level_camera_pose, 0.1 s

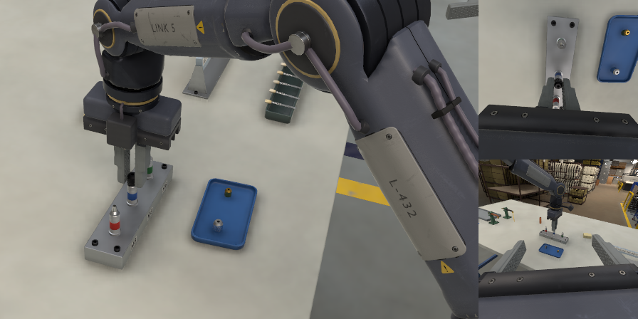R 341 350 728, -98 15 -16, -19 -17 97, 110. L -81 553 644, 0 100 0, 97 0 -25, 13. Camera 629, 7 62 78, 99 -11 0
R585588432402515484481483597110 L480638411500600500597500475013

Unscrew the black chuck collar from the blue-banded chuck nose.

L480638411500600500598500519023
